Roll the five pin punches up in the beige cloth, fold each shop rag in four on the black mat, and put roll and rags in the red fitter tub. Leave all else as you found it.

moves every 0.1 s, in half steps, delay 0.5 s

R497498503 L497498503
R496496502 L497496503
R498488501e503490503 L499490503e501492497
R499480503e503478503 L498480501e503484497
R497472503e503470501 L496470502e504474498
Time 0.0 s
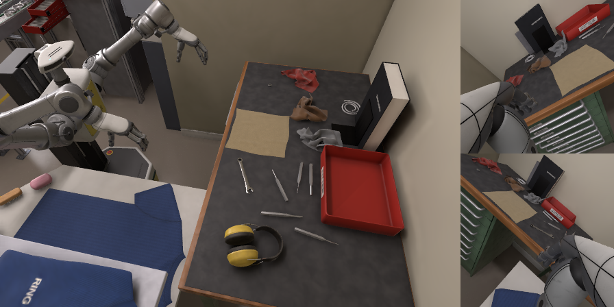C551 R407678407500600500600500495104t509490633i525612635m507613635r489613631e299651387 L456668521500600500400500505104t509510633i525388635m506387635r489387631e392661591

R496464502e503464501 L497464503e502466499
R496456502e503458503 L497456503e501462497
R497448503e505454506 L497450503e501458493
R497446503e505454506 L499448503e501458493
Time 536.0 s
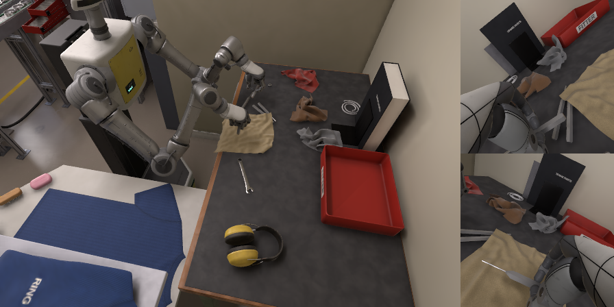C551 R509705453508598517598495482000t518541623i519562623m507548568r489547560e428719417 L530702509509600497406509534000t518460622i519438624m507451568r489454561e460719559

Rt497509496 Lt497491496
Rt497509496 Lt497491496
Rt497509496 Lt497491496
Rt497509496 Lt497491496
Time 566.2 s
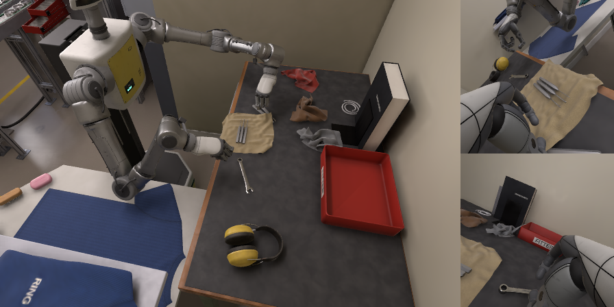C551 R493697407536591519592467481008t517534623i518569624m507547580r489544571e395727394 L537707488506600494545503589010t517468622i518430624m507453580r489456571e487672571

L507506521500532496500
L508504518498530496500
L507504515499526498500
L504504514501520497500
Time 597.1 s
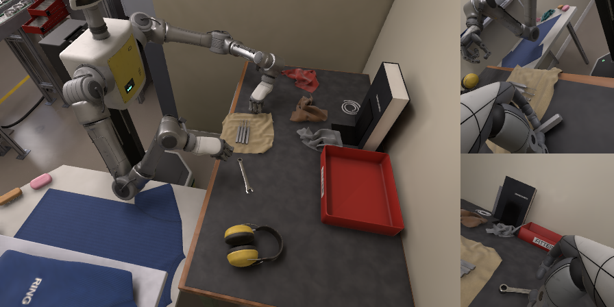C551 R493697407536591519592467481008t517534623i518569624m507547580r489544571e395727394 L532720493507600495565500576000t518460623i519438624m507452571r489455563e486675573

L497496508500488500500t500491496
L496494511500484500500t500491496
L495494513500478500500t500491496
L495494513500476500500t500491496
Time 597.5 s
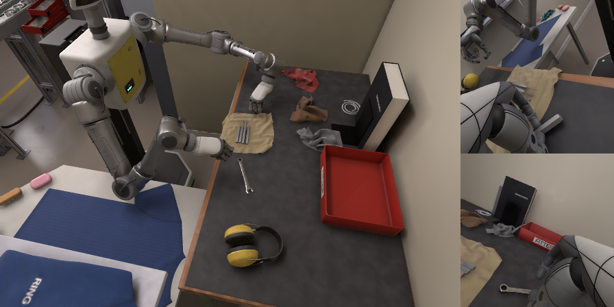C551 R493697407536591519592467481008t517534623i518569624m507547580r489544571e395727394 L532720493507600495564500576000t518460623i519438624m507452568r489453561e486675573

L497492512499474498500t500491496
L496490511499474498500t500491496
L495488509498474501500t500491496
L494488505498474501500t500491496
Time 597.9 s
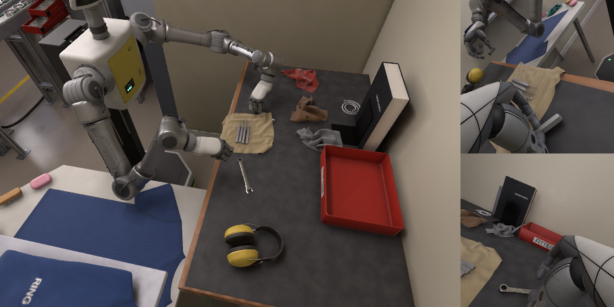C551 R493697407536591519593467481008t517534623i518569624m507547580r489544571e395727394 L532719494507600496556500583000t518460623i519438624m507451568r489453561e485676578

L495486502499474498500t500491496
L496484500499474498500t500491496
L496484500500474500500t500491497
L493484499500474500500t500491497
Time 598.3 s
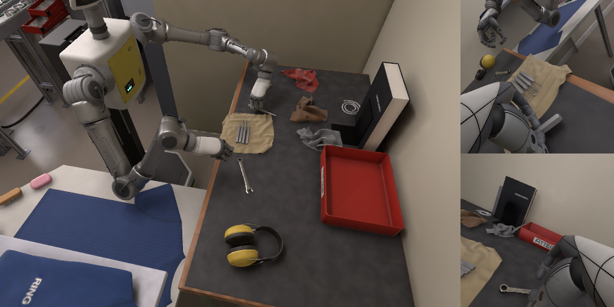C551 R493697407536591519593467481008t517534623i518569624m507547580r489544571e395727394 L531717497508600497536500593000t518461623i519438624m507451568r489453561e483677585

L493484494500474500500t500491496
L492484493500474500500t500491496
L491486491499474498500t500491496
L490488487499474498500t500491496e499500503
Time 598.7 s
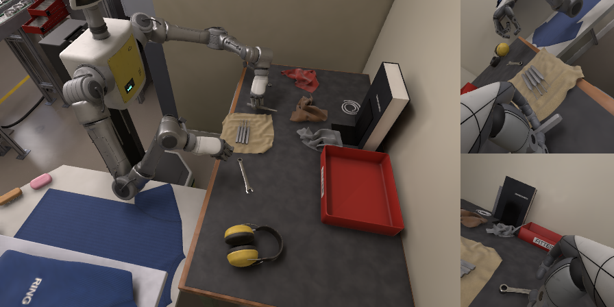C551 R493697407536591519593467481008t517534623i518569624m507547580r489544571e395727394 L531715497509600499519500598000t518461623i519438624m507451568r489453561e481678590

L490490487500474500500t500491496
L492490486498474501500t500491496
L491494484498474501500t500491496
L489496481500474500500t500491496
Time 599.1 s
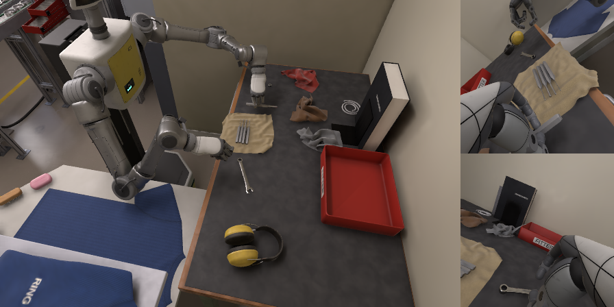C551 R493697407536591519593467481008t517534623i518569624m507547580r489544571e395727394 L530712496508600501499499600000t518461623i519438624m507451568r489453561e480678592

L489496481499474498500t500491496
L488494479499474498500t500491496
L488494479500474500500t500491496
L487496477500474500500t500491496
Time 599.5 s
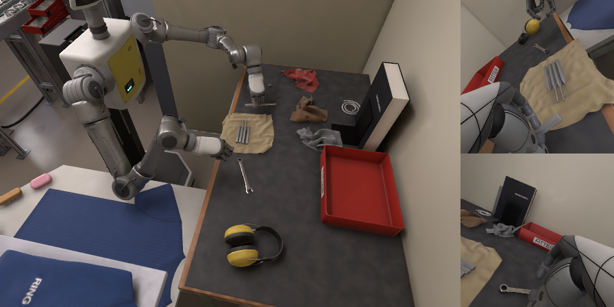C551 R493697407536591519593467481008t517534623i518569624m507547580r489544571e395727394 L528710492507600502477500597000t518461623i519438624m507451568r489453561e480679591

L487496477500474500500t500491496
L488496479500474500500t500491496
L488494479500474500500t500491496
L488494479500474500500t500491496
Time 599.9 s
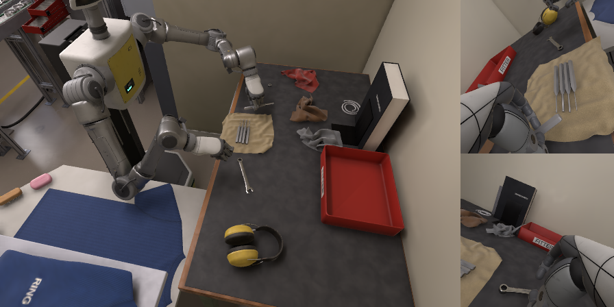C551 R493697407536591519593467481008t517534623i518569624m507547580r489544571e395727394 L526710488507600503460500592000t518461623i519438624m507451568r489453561e480682588

L488496479502474499500t500491496
L488496479502474499500t500491496
L487494477499474498500t500491496
L487496477499474498500t500491497
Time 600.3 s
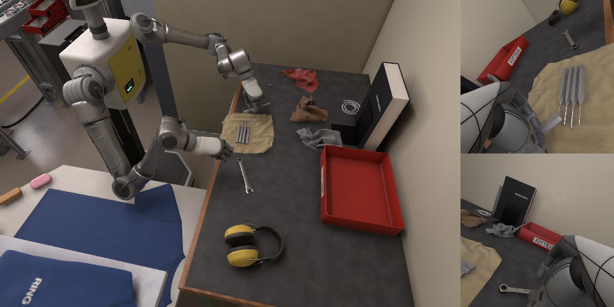C551 R493697407536591519593467481008t517534623i518569624m507547580r489544571e395727394 L524709483506600504443500582000t518461623i519438624m507451568r489453561e481685582

L486498474500474500500t500491497
L485498467500474500500t500491496
L483498464500474500500t500491496
L482498460500474500500t500491496
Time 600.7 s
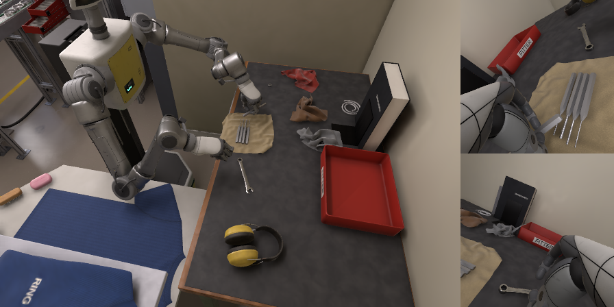C551 R493697407536591519593467481008t517534623i518569624m507547580r489544571e395727394 L522709478505600505427500569000t518461622i519438624m507451568r489453561e482687574

L481500458500474500500t500491496
L481500458500474500500t500491496
L482500460499474498500t499491496
L482500460499474498500t499491496e494496439
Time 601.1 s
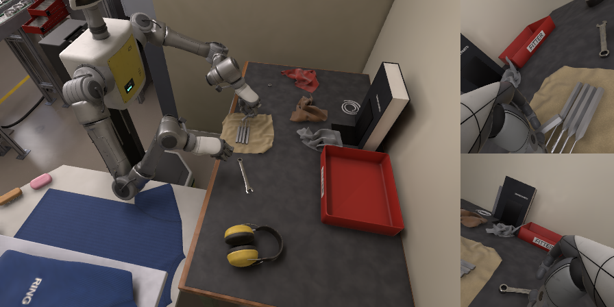C551 R493697407536591519593467481008t517534623i518569624m507547580r489544571e395727394 L519709472503600505415500553000t518461623i519438624m507451568r489453561e482689564

L484500465500478500500t499491496
L488498473500482500500t499491496
L489498481500486500500t499491496
L492498486499490498500t499491496
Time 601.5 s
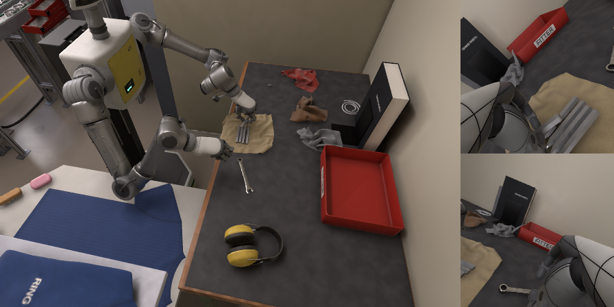C551 R493697407536591519592467481008t517534623i518569624m507547580r489544571e395727394 L516709462502600505406500535000t518461623i519438624m507451568r489453561e481690550

Lt499491496
L496498500t499491496
Lt499491496
Lt499491497
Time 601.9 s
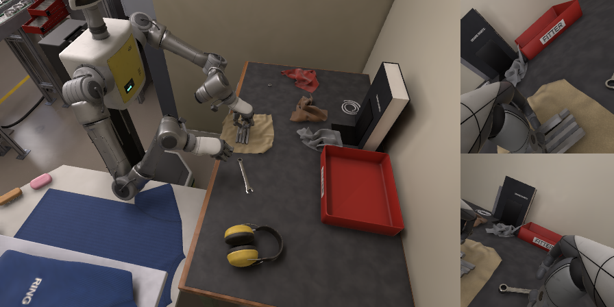C551 R493697407536591519592467481008t517534623i518569624m507547580r489544571e395727394 L513710455501600505402500520000t518461622i519438624m507451568r489453561e479689540

L499498503t499491497
L499502503503498501500t499491496
L499506503t499491496
L498508501502496499500t499491496
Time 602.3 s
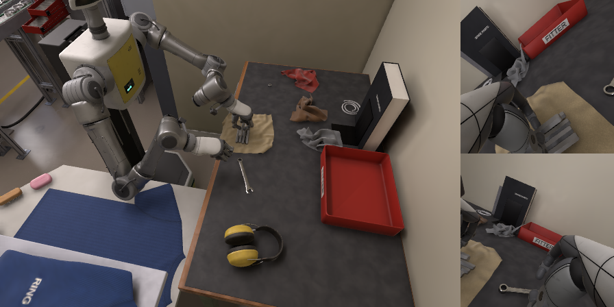C551 R493697407536591519592467481008t517534623i518569624m507547580r489544571e395727394 L512710453501600505401500517000t518461622i519438624m507451568r489453561e479689539

L499510503504496498500t499491496e503494497
L499510503t499491496e505490498
L501508502503498501500t499491496e504490498
L501506502503496501500t499491496e502492495
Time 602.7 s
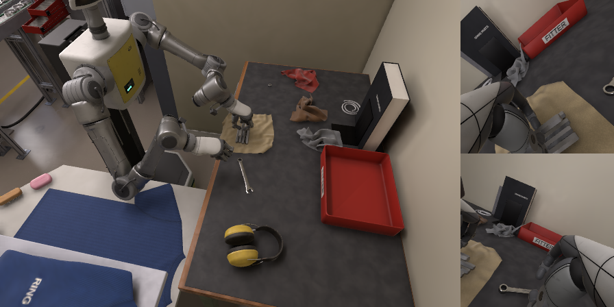C551 R493697407536591519592467481008t517534623i518569624m507547580r489544571e395727394 L512711453501600506401500516000t518461623i519438624m507451568r489453561e479689538

L499506503502496499500t499491496e502494495
L499508503504496498500t499491496e503492497
L499510503t499491496e503492497
L499510503502498499500t499491496e503492497
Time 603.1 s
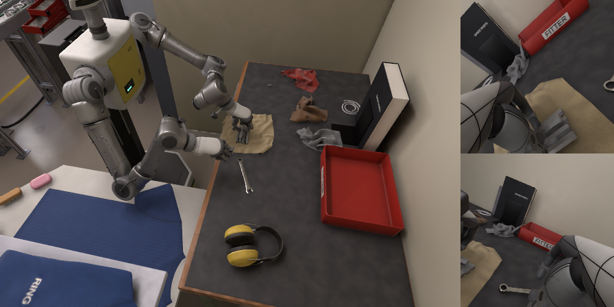C551 R493697407536591519592467481008t517534623i518569624m507547580r489544571e395727394 L512713453501600509401500514000t518461623i519438624m507451568r489453561e479688538

L499508503502496499500t499491496e505488496
Lt499491496
L498498501500500500500t499491496
Lt499491496
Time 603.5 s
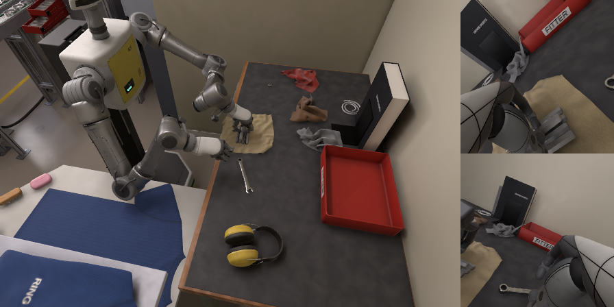C551 R493697407536591519592467481008t517534623i518569624m507547580r489544571e395727394 L513715453501599511401500511000t518461622i519438624m507451568r489453561e480687537

Lt499491496
L499498503t499493497i501506497
Lt500498499i501502499
Lt500501500i500499500
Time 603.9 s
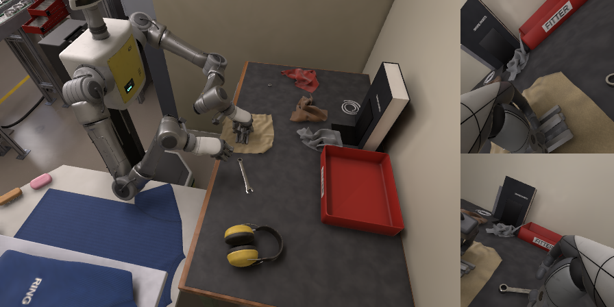C551 R493697407536591519592467481008t517534623i518569624m507547580r489544571e395727394 L513717453501599512400500509000t518461622i519438624m507451568r489453561e480686537

hold
Lt500501500
L497498503t500502500i500499500
Lt499503500i499497500
Li499496500
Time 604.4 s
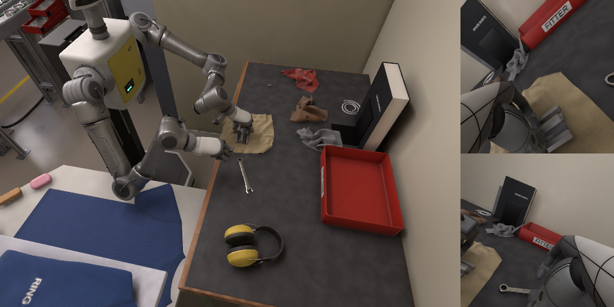C551 R493697407536591519592467481008t517534623i518569624m507547580r489544571e395727394 L513717453501599512400500509001t518461622i519438624m507451568r489453561e480686537

hold
Lt500501500m500501503r500501503
Lm500501506r500501505
Lm500500506r500501506
